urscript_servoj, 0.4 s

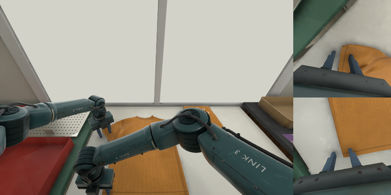R joints 77 -19 -114 75 -97 68 97, 312 168 795, 0 1 -100, 0 -100 -1, 39. L joints 78 25 -108 53 -84 65 64, 582 227 794, 0 -1 -100, 58 -81 1, 41. Torso joints 413. Base. Head 0 35. Camera 116 0 1358, 82 0 -57, 0 -100 0
servoj([1.3454, -0.3273, -1.9840, 1.3018, -1.6957, 1.1800, 1.6999]) # right
rq_move(164) # right
servoj([1.3694, 0.4325, -1.8845, 0.9198, -1.4662, 1.1395, 1.1130]) # left
rq_move(159) # left
set_torso([0.413])
set_base([0.000, 0.000, 0.0000])
set_head([-0.0009, 0.6115])

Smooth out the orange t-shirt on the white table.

servoj([1.3459, -0.3207, -1.9885, 1.3112, -1.6991, 1.1775, 1.7041]) # right
rq_move(192) # right
servoj([1.3631, 0.4174, -1.8834, 0.8978, -1.4634, 1.1431, 1.1068]) # left
rq_move(188) # left
